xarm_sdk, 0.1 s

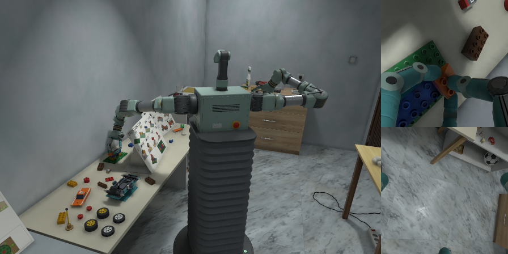R 346 -383 393, 51 30 -81, 70 -69 18, 142, tips 0 -82 147, 71 41 147, -71 41 147. L 359 640 61, -49 27 -83, -72 41 56, 19, tips 0 12 140, 21 -2 143, -20 -2 143. Base. Camera -1353 449 901, 91 -19 -37, -20 -98 2
right.set_servo_cartesian([345.7, -382.5, 392.5, 167.1, -34.2, 52.4])
right.set_gripper_position(850)
right.move_thumb(0.0, -81.8, 146.7)
right.move_index(70.7, 40.8, 146.7)
right.move_middle(-70.7, 40.8, 146.7)
left.set_servo_cartesian([358.5, 640.3, 61.3, 145.6, -0.3, -119.4])
left.set_gripper_position(115)
left.move_thumb(0.0, 11.8, 140.1)
left.move_index(20.7, -1.5, 143.3)
left.move_middle(-20.3, -1.9, 142.9)
base.move(0.0, 0.0, 0.0)

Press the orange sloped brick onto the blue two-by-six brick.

right.set_servo_cartesian([346.7, -381.3, 392.7, 167.1, -34.0, 52.4])
left.set_servo_cartesian([358.7, 640.9, 61.4, 145.6, -0.3, -119.4])
left.set_gripper_position(26)
left.move_thumb(0.0, 5.8, 137.1)
left.move_index(6.7, 2.5, 137.3)
left.move_middle(-6.3, 2.1, 136.9)
base.move(0.1, -0.1, 0.0)
